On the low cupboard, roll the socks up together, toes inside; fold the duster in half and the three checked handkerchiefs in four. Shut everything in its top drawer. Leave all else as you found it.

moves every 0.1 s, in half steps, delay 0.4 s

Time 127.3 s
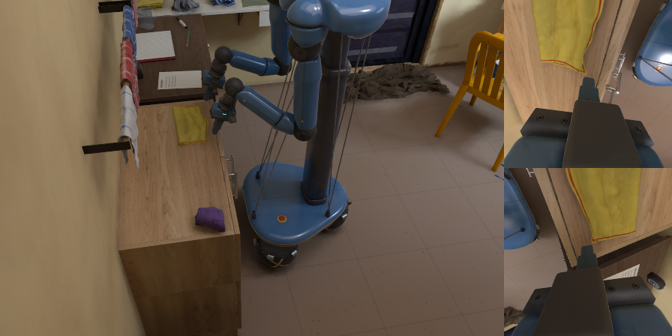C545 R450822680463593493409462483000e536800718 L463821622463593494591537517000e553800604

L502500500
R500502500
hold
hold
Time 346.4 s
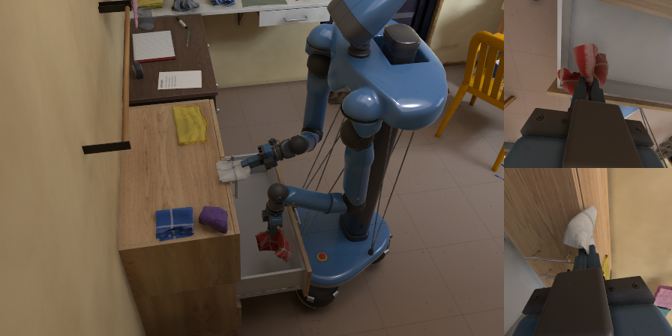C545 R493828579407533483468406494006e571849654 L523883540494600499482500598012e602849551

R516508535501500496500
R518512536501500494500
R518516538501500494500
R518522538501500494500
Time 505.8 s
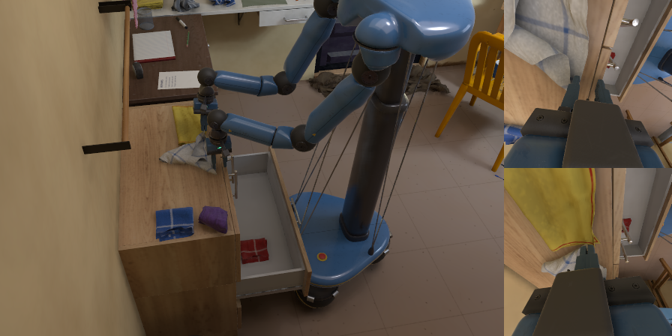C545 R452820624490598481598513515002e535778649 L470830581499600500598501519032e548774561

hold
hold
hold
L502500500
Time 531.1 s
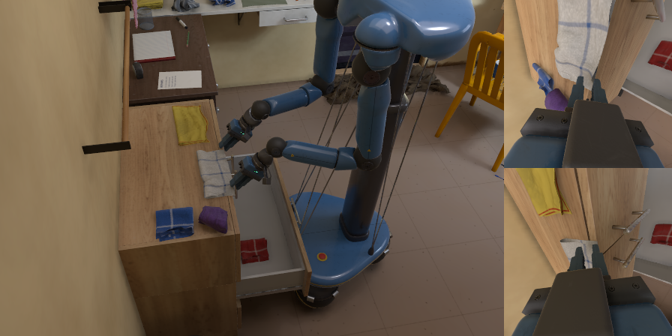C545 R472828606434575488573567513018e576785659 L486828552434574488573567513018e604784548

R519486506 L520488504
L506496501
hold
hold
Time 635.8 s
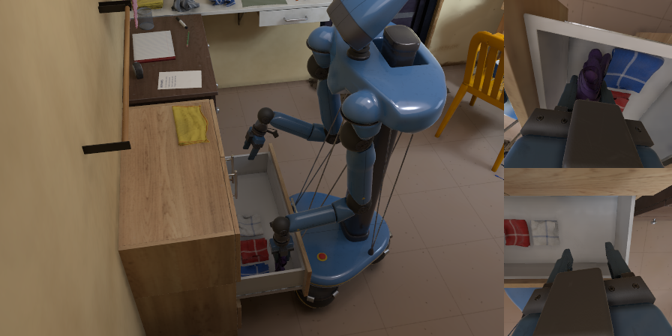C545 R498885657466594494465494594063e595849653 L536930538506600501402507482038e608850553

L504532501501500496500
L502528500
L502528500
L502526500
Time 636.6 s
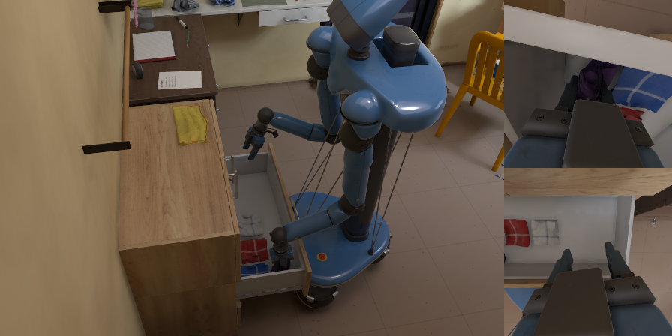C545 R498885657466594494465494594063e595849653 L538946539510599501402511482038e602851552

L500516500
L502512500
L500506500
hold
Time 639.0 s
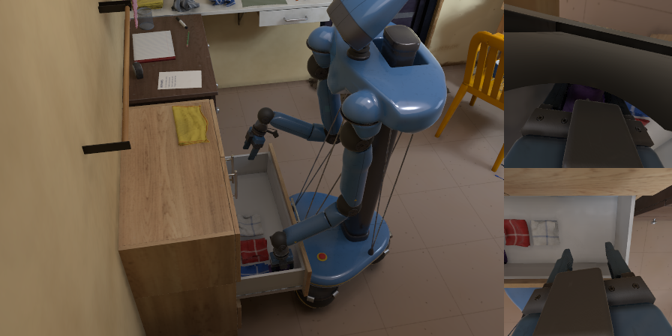C545 R498885657466594494465494594063e595849653 L538952539510599502402510482068e599851551

L498472500
L496462499
L492450499
L488440498499500504500
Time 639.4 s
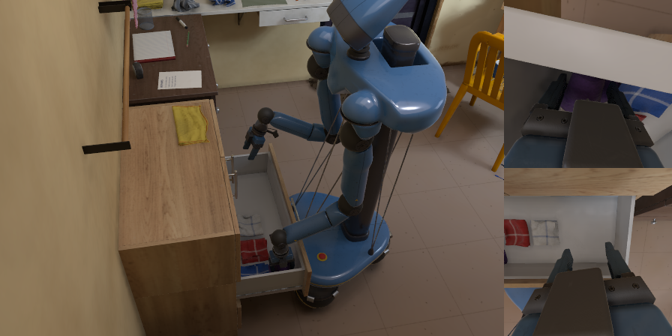C545 R498885657466594494465494594063e595849653 L538949538510599502402510482078e600851552

L484432497499500508500
L482432497498500510500
L488456498499500508500
L496486499
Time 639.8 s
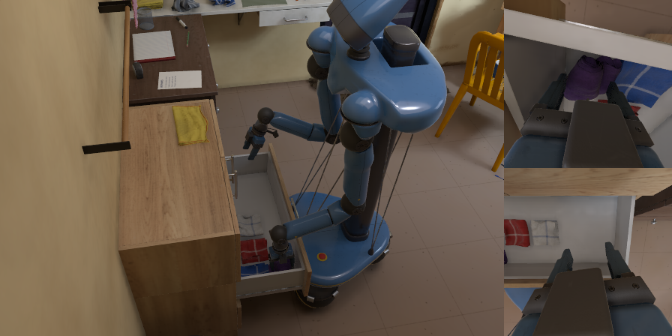C545 R498885657466594494465494594063e595849653 L537942538510599502402510482078e603851552

hold
hold
hold
hold
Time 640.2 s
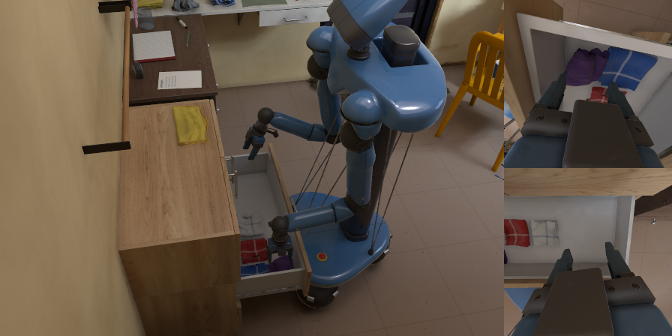C545 R498885657466594494465494594063e595849653 L534928538504600500402504482078e608850553

L491496525502500502500
L485494550
L483494558500500502500
L482494554499500504500
L484496554
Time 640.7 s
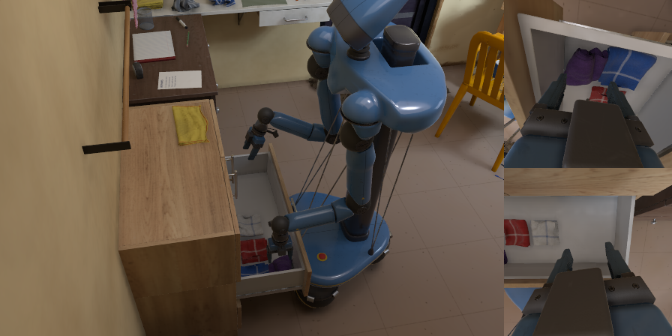C545 R498885657466594494465494594063e595849653 L534927538504600500402504482078e607850553

L486496554502500502500
L488498553502498502500
L491498551
L491498549
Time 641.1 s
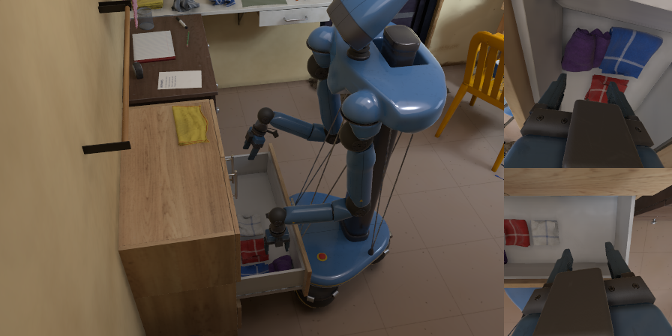C545 R498885657466594494465494594063e595849653 L530926548502600500402502482078e607850550

L489500549
L491500547
L491498547
L492500545
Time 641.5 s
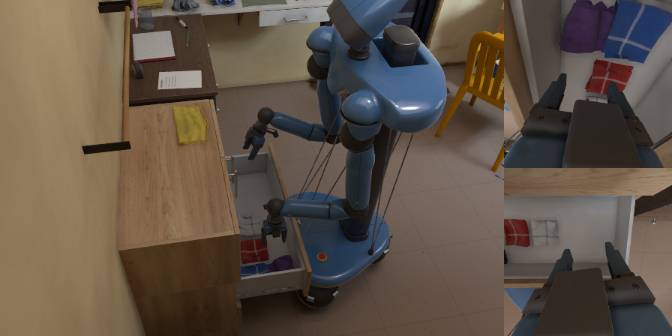C545 R498885657466594494465494594063e595849653 L527925561500600500402500481078e604851547

L492500541
L495498526
hold
hold
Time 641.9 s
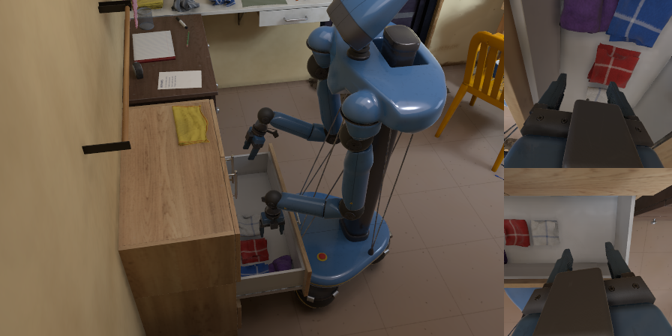C545 R498885657466594494465494594063e595849653 L525925571500600500402500481078e600851547

L500500500
L497502495500502502460
L487510469499502506460
L478518441498500510460
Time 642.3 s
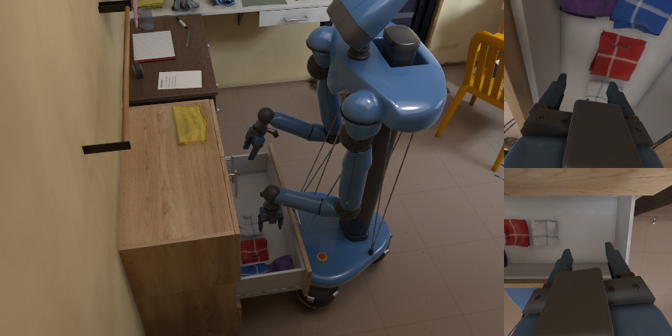C545 R498885657466594494465494594063e595849653 L524925577500600500402500481078e597851547

L476520431498500512460
L476522431496500513460
L475524435496500513464
L477524439497500514500
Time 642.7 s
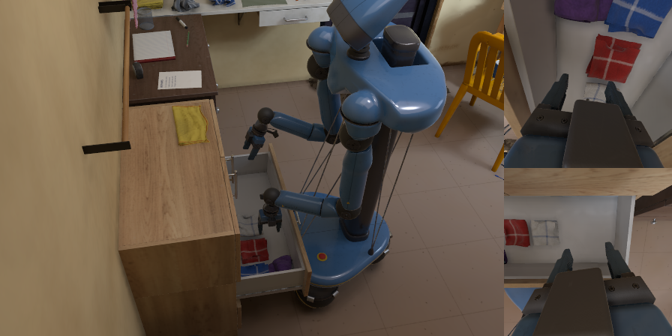C545 R498885657466594493465494594063e595849653 L523926574498600500402498482071e597851547

L478524441497500514500
L479524445496500513500
L481526448496500511500
L483526448496502511500
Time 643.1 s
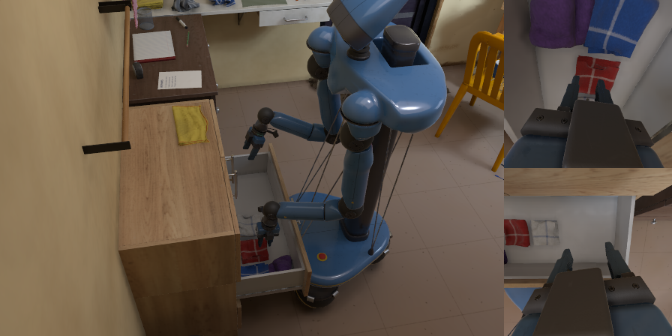C545 R498885657466594493465494594063e595849653 L517932558488599498402488482026e600851548

L483526448498500512500
L485528450498500512500
L488530457496500511500
L490530466496500509500
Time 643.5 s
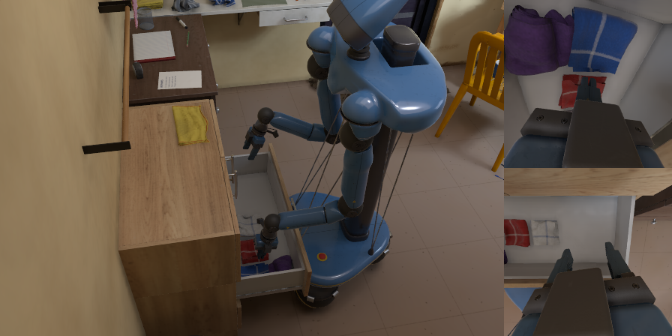C545 R498885657466594494465494594063e595849653 L512938546479598496404478483003e600851550

L492530478499500508500
L494530489499500506500
L497530495499500504500
L498526498
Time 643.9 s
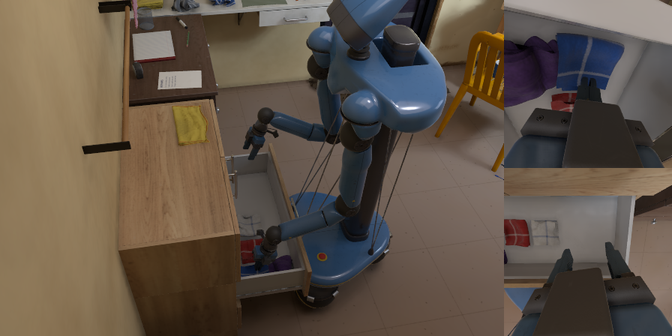C545 R498885657466594494465494594063e595849653 L509944536471595495406470483003e597851551

L498522500500500502500
L498518500
L498510500
L496506499
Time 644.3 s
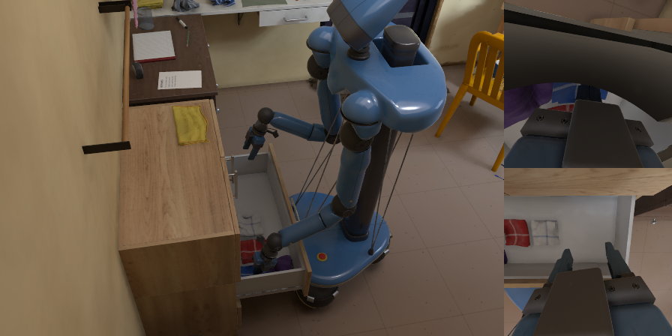C545 R498885657466594494465494594063e595849653 L508951533467594494407466484003e593852550

L492504499
L486502497500500502500
L478502496
L474502495500500502500
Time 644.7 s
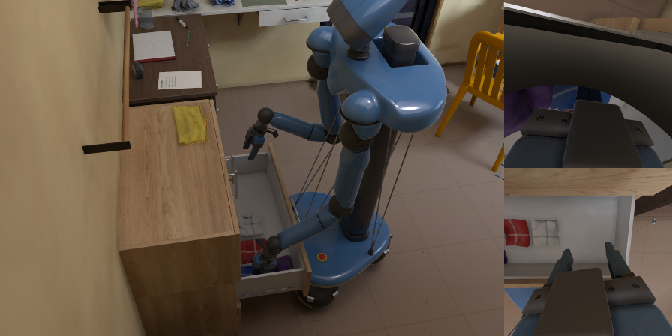C545 R498885657466594494465494594063e595849653 L508954533466594494408466484003e590852550

L470502497
L470502497
L469502494500500502500
L470502495
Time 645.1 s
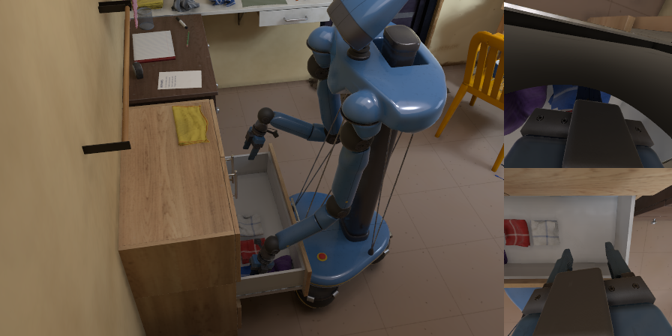C545 R498885657466594493465494594063e595849653 L504955532465593494408465484003e588852549

L476502496
L482502497500500502500
L488500498
L494496499
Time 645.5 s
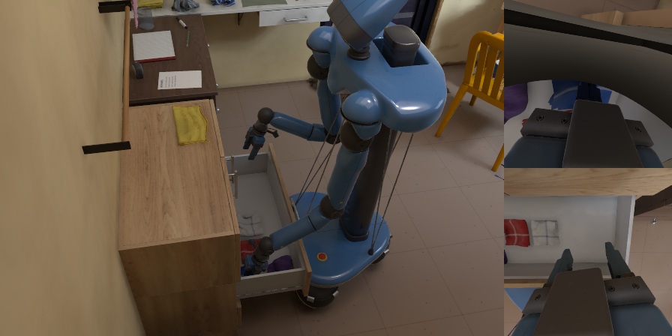C545 R498885657466594493465494594063e595849653 L497954531464593494408463484003e581851548

L498488500
L502478500
L508472501500500498500
L514470503501500494500
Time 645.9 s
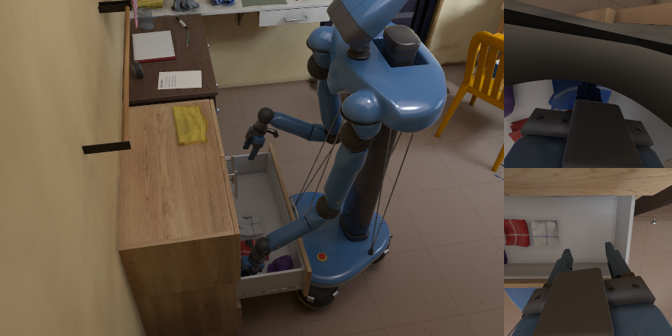C545 R498885657466594494465494594063e595849653 L494954531463593494409463484003e577851547

L518468503502500490500
L522466504502500490500
L526460505502500490500
L530460505501500492500
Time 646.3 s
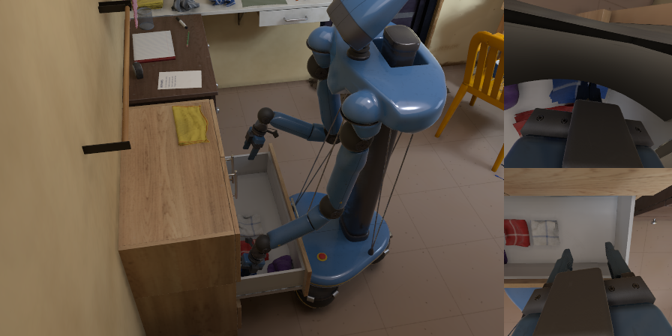C545 R498885657466594494465494594063e595849653 L494950531464593494408463484003e581851548

L518476503501500494500
L506494501
hold
L500500500
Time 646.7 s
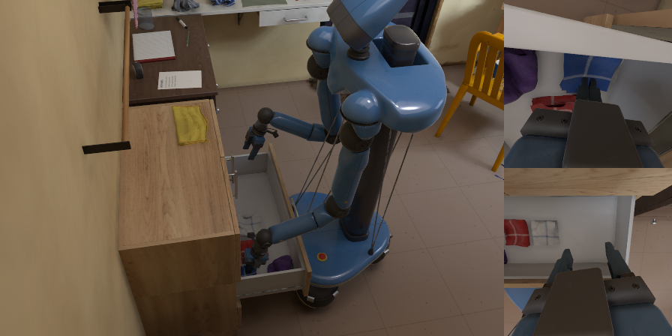C545 R498885657466594494465494594063e595849653 L500941532471596495406471484003e587852549

L504498501500500500540
L522492504501498494540
L543488510503498486540
L551488511503500484540
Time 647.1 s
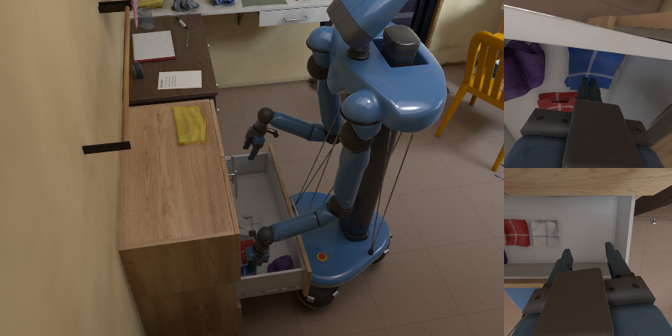C545 R498885657466594494465494594063e595849653 L502939532473596496405473483003e590852550

L553490512503500484540
L551492511503500484540
L549494509503500482540
L547496509503500482535
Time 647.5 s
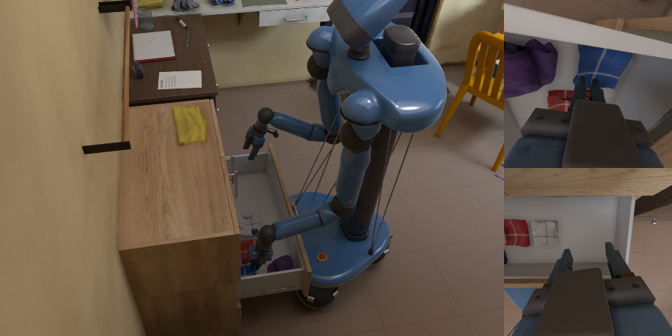C545 R498885657466594494465494594063e595849653 L508937534479598496404479482020e593852550

L549500509501500484500
L551504509501500486500
L551506509503500486500
L549508509503500486500
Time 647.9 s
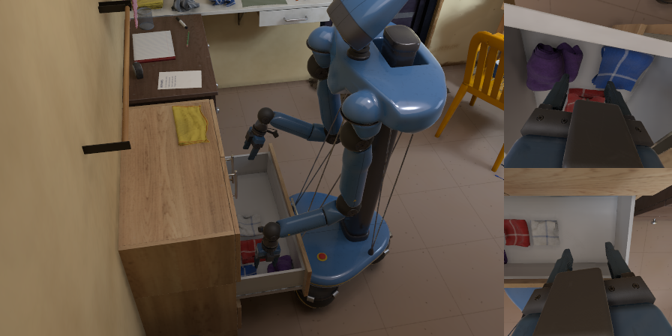C545 R498885657466594494465494594063e595849653 L518936536490599498402490482068e598851551

L543508508502500488500
L535510508502500488500
L526512505502498488500
L516514503501500492500
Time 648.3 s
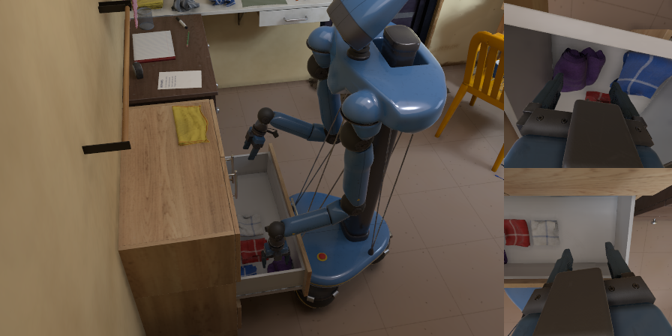C545 R498885657466594494465494594063e595849653 L530937538503600500402503482089e602851552

L510516502501500496500
L506520501500500498500
L504524501
L502526500500500498500
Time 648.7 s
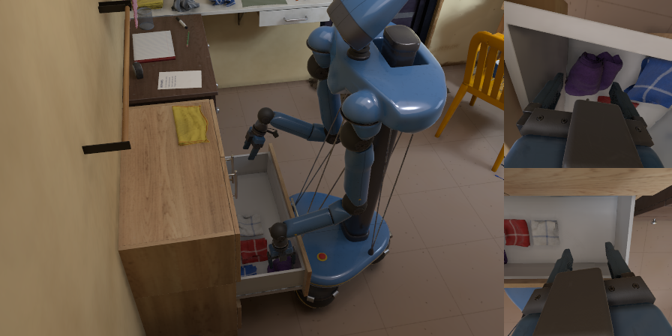C545 R498885657466594494465494594063e595849653 L537939539511599502402511481089e604851552

L502526500
L500516500
hold
hold
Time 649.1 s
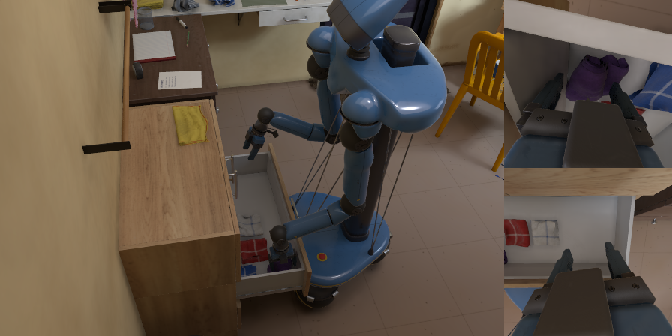C545 R498885657466594494465494594063e595849653 L539944539513599502403513482089e602851552

hold
L502510500
L500520500502500498500
L498522500
L498520500500500500497
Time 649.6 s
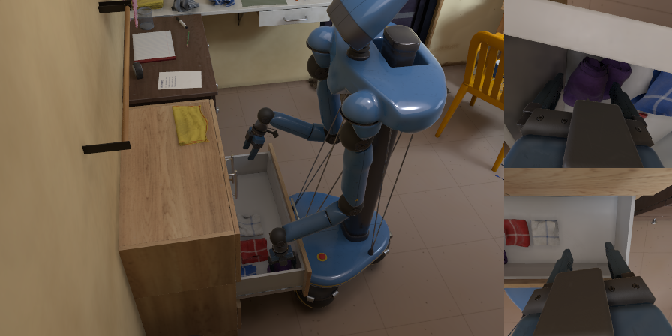C545 R498885657466594494465494594063e595849653 L539947539513599502403513482089e600851552

L498516500500500502500
L496510499499500504500
L496504499499500506500
L496504499
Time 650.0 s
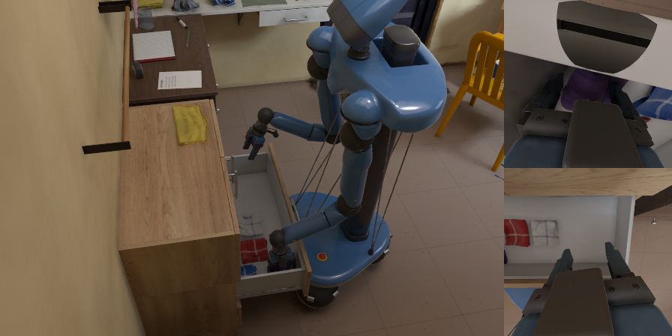C545 R498885657466594494465494594063e595849653 L539950539514599503403514482089e598851551

L496506499499500504500
L494504499499500506500
L496504499499500506497
L496504499499500506500
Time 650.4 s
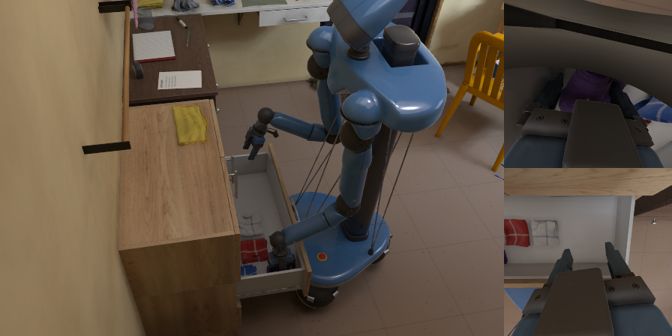C545 R498885657466594493465494594063e595849653 L538953539512599502402512482089e598851551

L498504500499500506497
L498504500499500504500
L498502500500500502497
L500502500
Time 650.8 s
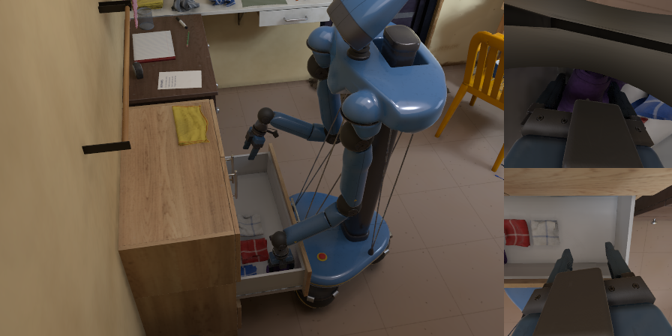C545 R498885657466594493465494594063e595849653 L537953539507600501402507482082e599851551

L502502500500500500497
hold
L502494500500500498497
L502484500
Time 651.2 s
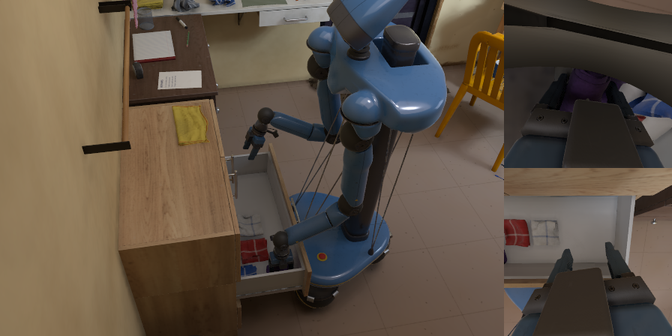C545 R498885657466594493465494594063e595849653 L536954539503600501402503482076e600851551

L502480500500500500497
L502480500
L502480500500500500497
L500478500
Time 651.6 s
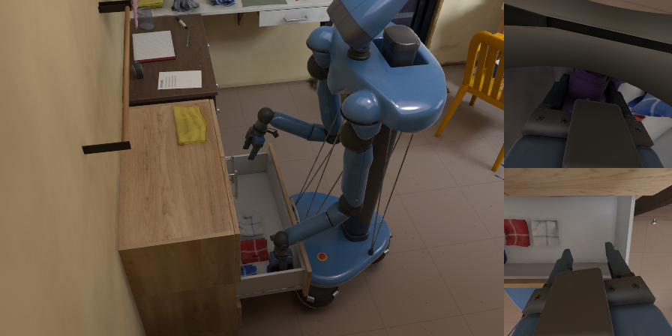C545 R498885657466594494465494594063e595849653 L536954539503600501402503482071e600851552

L500480500500500500497
L500482500
L500488500500500500497
hold
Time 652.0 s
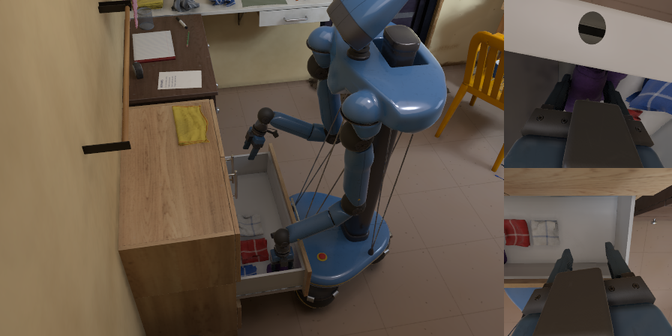C545 R498885657466594494465494594063e595849653 L537949539503600501402503482064e603851552

L500500500500500500497
hold
L500500500500500500497
hold
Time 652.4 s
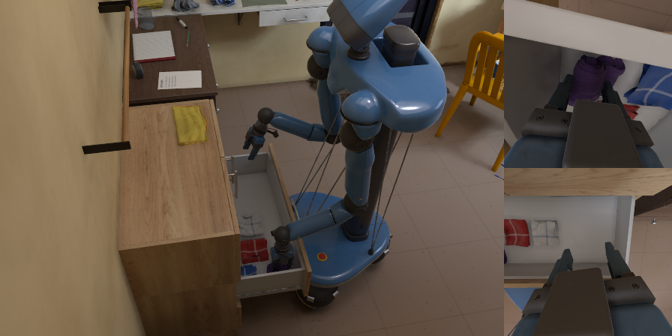C545 R498885657466594494465494594063e595849653 L537945539503600501402503482059e605851552

L498498500500500500497
hold
L500500500500500500497
hold
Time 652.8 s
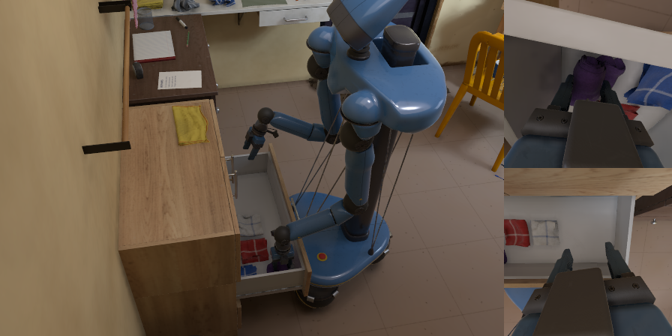C545 R498885657466594494465494594063e595849653 L537945539503600501402503482053e605851553

L500500500500500500497
hold
L500500500500500500497
hold
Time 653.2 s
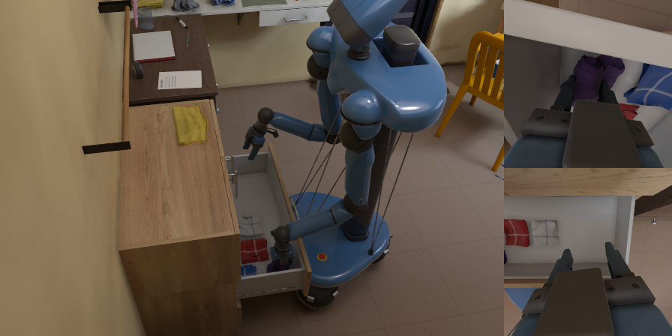C545 R498885657466594494465494594063e595849653 L537945539503600501402503482047e605851552

hold
hold
L500502498500500500527
L502508498
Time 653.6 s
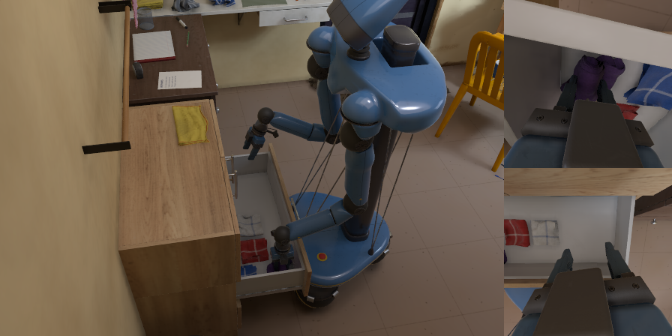C545 R498885657466594494465494594063e595849653 L537945539503600501402503482041e605851552

L502514500
L502520500
L500522500
L500522500
L500520500
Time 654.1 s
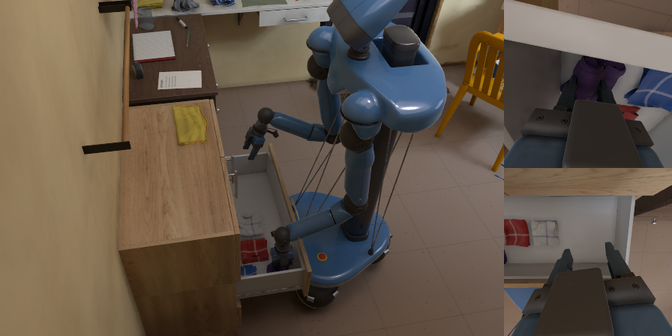C545 R498885657466594494465494594063e595849653 L537946539503600501402503482041e604851552

L500516500
L500512500
L500510500
hold
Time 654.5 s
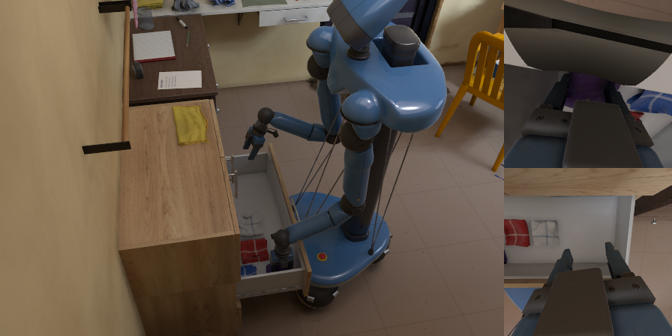C545 R498885657466594494465494594063e595849653 L537951539503600501402503482068e602851552

hold
L502506500500500498490
hold
hold
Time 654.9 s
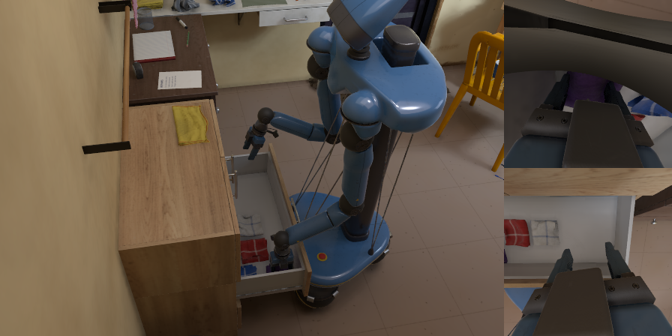C545 R498885657466594493465494594063e595848653 L537953539503600500402503482067e601851552

hold
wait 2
L504504501500500498490
hold
hold
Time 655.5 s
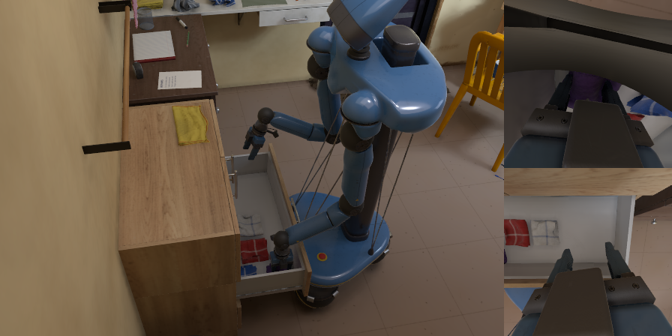C545 R498885657466594493465494594063e595849653 L536953539503600500402503482058e601851552

hold
L504506501502500498490
hold
hold
hold
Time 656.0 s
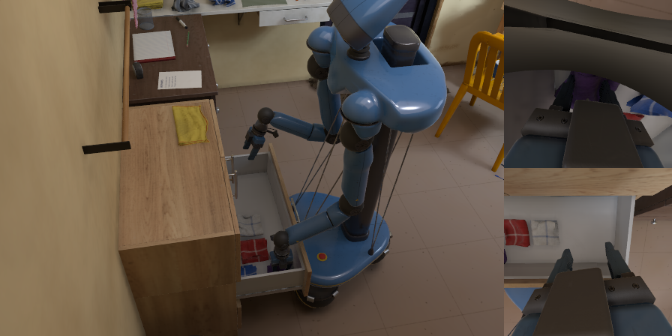C545 R498885657466594493465494594063e595849653 L536953539502600500402502482049e601851552

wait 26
L502506500499500496500
L500508500
L496508501
L488506498501500496500
L482506497
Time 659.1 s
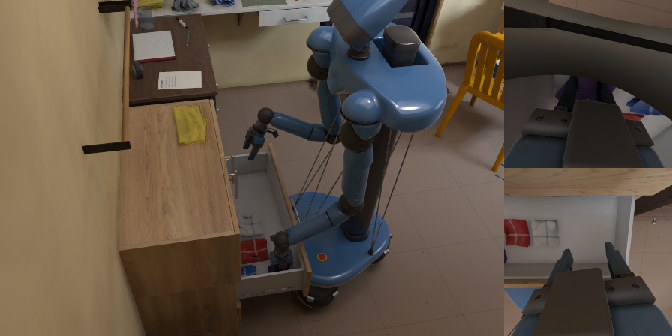C545 R498885657466594493465494594063e595849653 L536953539502600501402502482040e600851552

L482508497
L484508497
L486506497500500500511
L490504498
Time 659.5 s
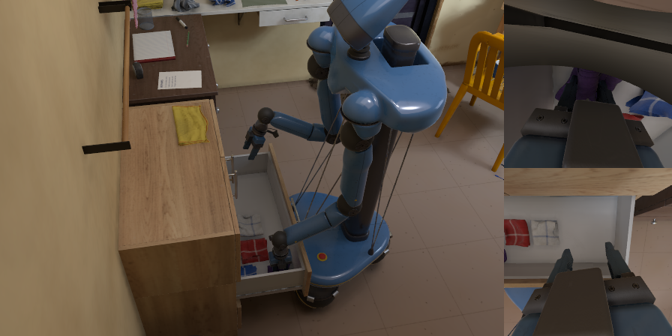C545 R498885657466594493465494594063e595849653 L535953539504600500402504482039e598851551

L494500499500500500521
L498494500
L500490500
L500488500
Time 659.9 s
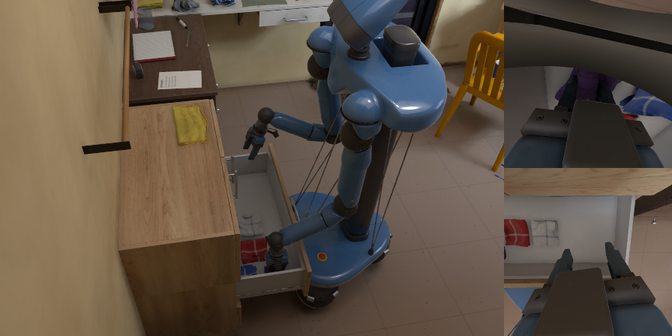C545 R498885657466594493465494594063e595849653 L531953538505600500402505482039e595852550

L500486500
L500482500
L500476500500500500510
L500468500
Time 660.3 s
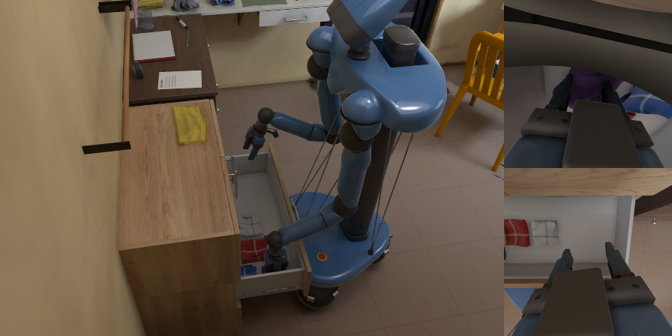C545 R498885657466594494465494594063e595849653 L530952538504600500402504482060e595852550

L500464500500500500524
L500466500
L500468500
L500480500
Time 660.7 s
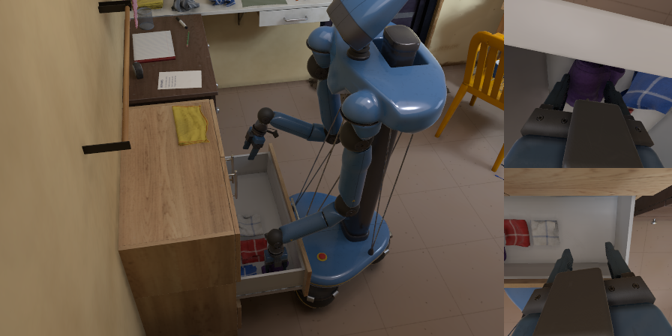C545 R498885657466594494465494594063e595849653 L530948538504600500402504482070e597851551

hold
L500500500
hold
hold
